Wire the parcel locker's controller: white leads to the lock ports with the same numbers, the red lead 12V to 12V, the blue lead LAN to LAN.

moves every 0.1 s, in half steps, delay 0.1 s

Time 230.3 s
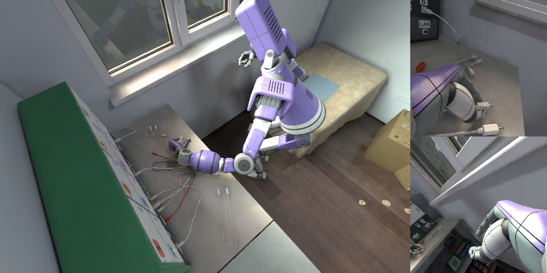C557 R551719536453536419414500551013t515527624i515566625m506544574r490541566e643732514 L447747407519564574597500475001t515465624i516443625m507456569r490460561e534719352

hold
L499498498t502485494i503515494m500500497r500499497
L498490492t503480492i504520492m500500497
L495480482498496501500i504520491m500500497
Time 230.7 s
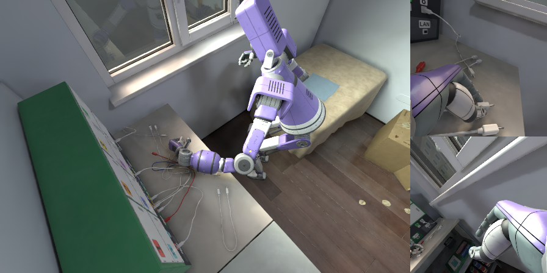C557 R551719536453536419414500551013t515527624i515566625m506544574r490541566e643732514 L447747407520564574597500475000t515464624i517442625m507456566r490459558e534718352

L495474473496486502500t502480492i501522490m500500497r500499499
L498470470496478502500i494519491m500499498e525468465
L499468467496470500500i493517492r500499499
L500470464494464501500i499520491r500499499
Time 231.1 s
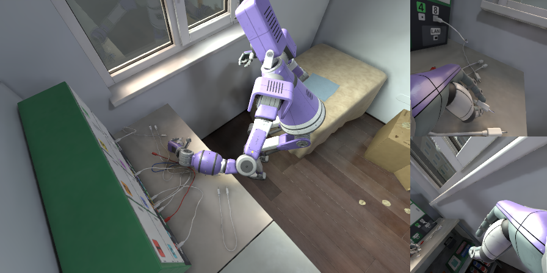C557 R551719536453536419414500551013t515527624i515566625m506544574r490541566e643732514 L446741401510566574599500486000t509462623i520444625m507455563r490458557e538712345

L502474468494464501500
L502476470494464501500
L501478470495464498500
L502480472495464498500
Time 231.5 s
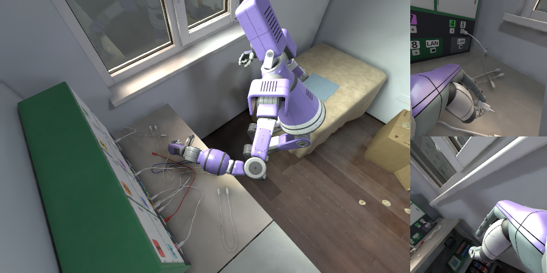C557 R551719536453536419414500551013t515527624i515566625m506544574r490541566e643732514 L445737395493569572600500510000t510462623i524446625m507455563r490457556e544704339

L503482474495462498500
L503486471495462498500t510482493i496519490
L502486470495462498500
L502488470494462496500
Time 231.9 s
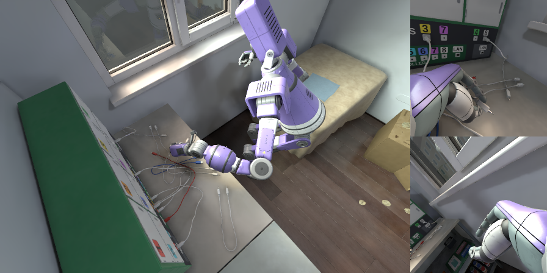C557 R551719536453536419414500551013t515527624i515566625m506544574r490541566e643732514 L445733389475572565594500535000t508461622i522445625m507455563r490457556e550703337

L503486471494462496500t513480493i503519491
L502488472494462496500
L501488470494462496500t508479492i504519492
L501490470495462496500t504478492
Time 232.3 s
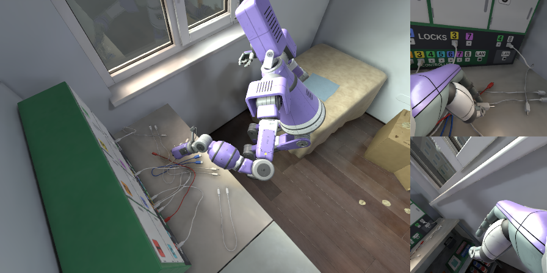C557 R551719536453536419414500551013t515527624i515566625m506544574r490541566e643732514 L445730382461575552580500560001t515465624i516443625m507455563r490457556e551709339

L501490470495462496500t501478492i501520491e481496503
L501488470495462496500t503480492i494521490
L500488469495464496500t508484493i493521489
L498490465497462495500t512484494i498521490
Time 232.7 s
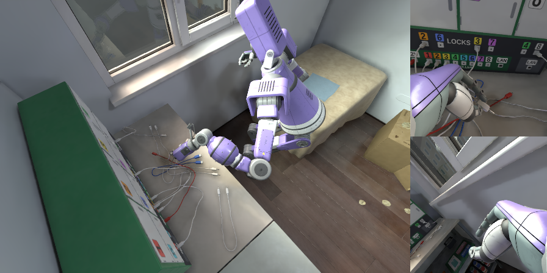C557 R551719536453536419414500551013t515527624i515566625m506544574r490541566e643732514 L445728375450578538561500580000t508460622i522444625m507455563r490457556e548709340

L496490462496462493500
L496490457496462493500t511480492i502520491
L496488448497462495500e473482500
L495488437499464498500t504478491i503519492e480486501
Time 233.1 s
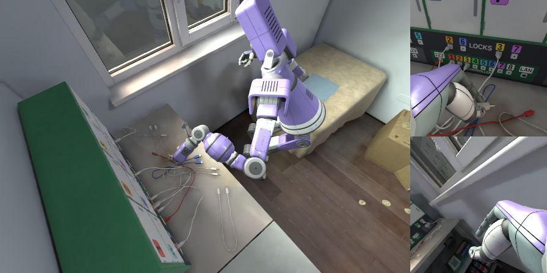C557 R551719536453536419414500551013t515527624i515566625m506544574r490541566e643732514 L444726366445581521536500593001t514465624i516444625m507455563r490457556e542707341

L491490437500464504500e487490500
L489494443502464508500e485500505
L485498449500462509500t502478491i504520491
L484502459500464509500
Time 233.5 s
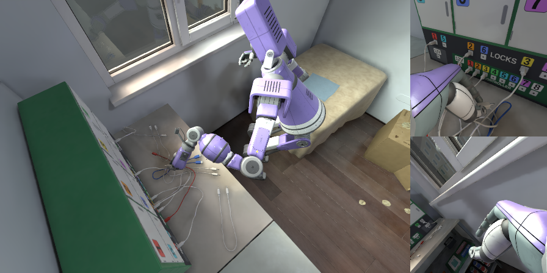C557 R551719536453536419414500551013t515527624i515566625m506544574r490541566e643732514 L442724352439579505507500600000t515464624i516443625m507455563r490457556e537705342

L479504463499464512500t501479492i504521491
L475510468499462512500
L472514472498462510500
L472518476496464511500
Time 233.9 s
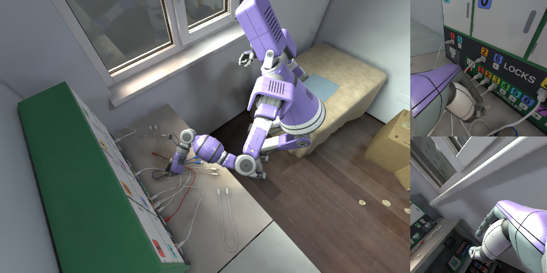C557 R551719536453536419414500551013t515527624i515566625m506544574r490541566e643732514 L438724344435575489483500599000t513464624i516443625m507455563r490457556e532708346

L471522479496464511500
L470524481496464509500
L468530481496464509500t503479492
L468532481494466510500
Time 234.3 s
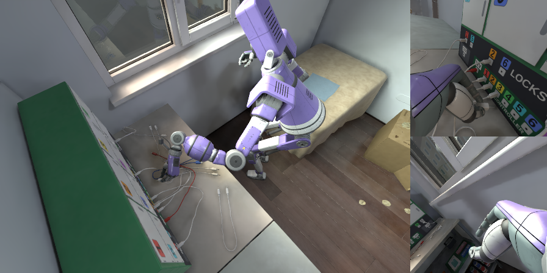C557 R551719536453536419414500551013t515527624i515566625m506544574r490541566e643732514 L432729338435570470458500591000t512464623i516443625m507455563r490457556e522713356

L469534480494468510500
L470534481495474507500
L476532483497484504500
L481526485498492501500
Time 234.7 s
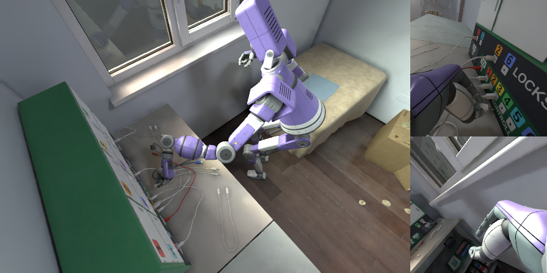C557 R551719536453536419414500551013t515527624i515566625m506544574r490541566e643732514 L425736333441565452437500578000t509463623i516443625m507455563r490457556e510715370

L491514491
hold
hold
L500500500
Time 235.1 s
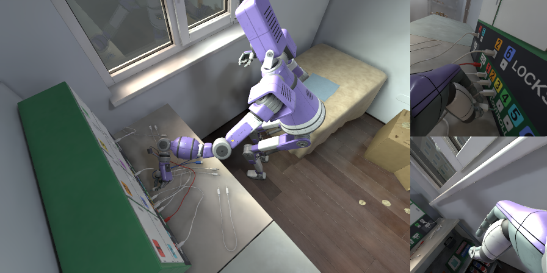C557 R551719536453536419414500551013t515527624i515566625m506544574r490541566e643732514 L423739332442564451435500576000t509463623i516443625m507455563r490457556e508714371

Lt506482494i503519492
Lt505486495i502516493
Lt505488496i502513495
Lt505489497i502512496
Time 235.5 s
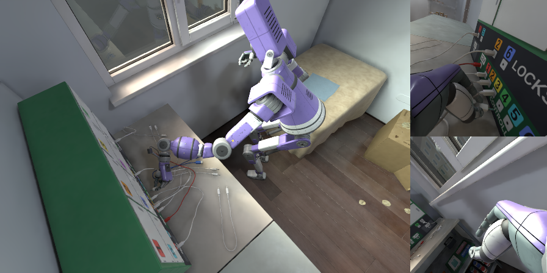C557 R551719536453536419414500551013t515527624i515566625m506544574r490541566e643732514 L423739332441564451435500576000t509464623i516443625m507455563r490457556e508714371

Lt505490497i502510496
Lt504491498i502510497
Li501509497
L499500498501498502500t503492498i501508497
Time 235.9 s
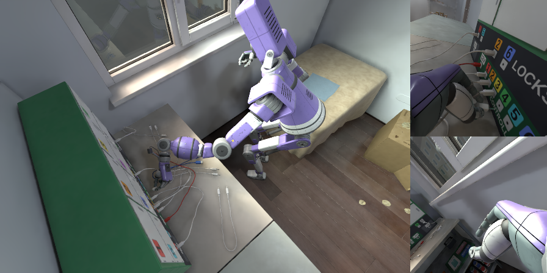C557 R551719536453536419414500551013t515527624i515566625m506544574r490541566e643732514 L423739332441564451435500576001t510465623i517443625m507455563r490457556e508714371

L496500497507488505500t502492498
L493498495516478510500
L493498495519474511500
L493498495519474511500
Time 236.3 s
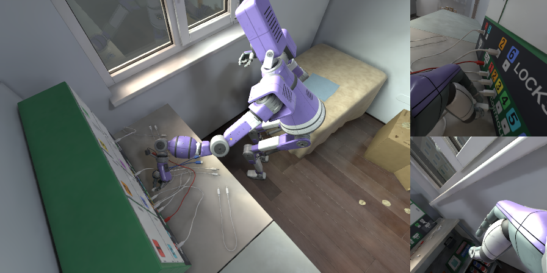C557 R551719536453536419414500551013t515527624i515566625m506544574r490541566e643732514 L422739330444566449426489567001t510465624i516443625m507455563r490457556e503711376

L496498497512484505500i501507498
hold
hold
Lt502493498i501508497
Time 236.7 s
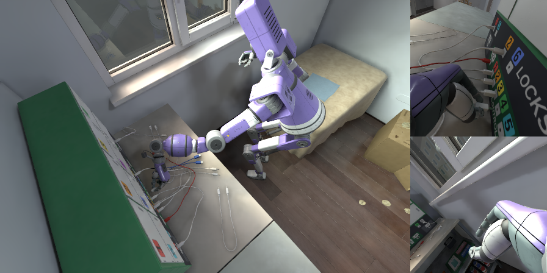C557 R551719536453536419414500551013t515527624i515566625m506544574r490541566e643732514 L421738330446567449422484561001t510464624i516442625m507455563r490457556e500708378

hold
L500500500498502501500
L497498499496502502500
L496498497
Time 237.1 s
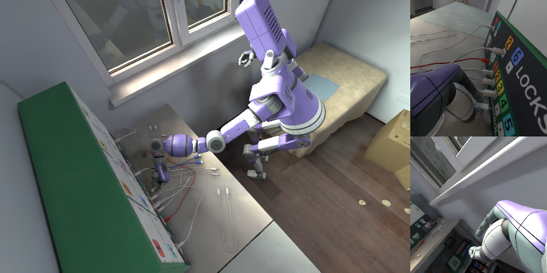C557 R551719536453536419414500551013t515527624i515566625m506544574r490541566e643732514 L421738330446566448423484562001t510465624i517443625m507455563r490457556e501708378

L494500496
hold
L496502497
L497502495
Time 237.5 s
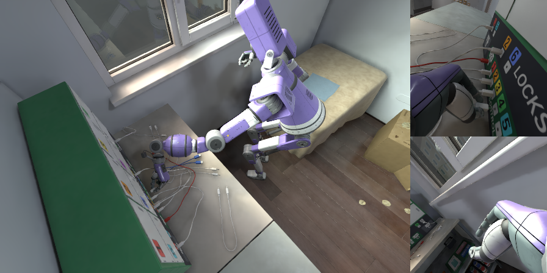C557 R551719536453536419414500551013t515527624i515566625m506544574r490541566e643732514 L420738329445566448423484562001t510465624i517443625m507455563r490457556e500707379

L495504496
L495502496
L495500496
L496498497
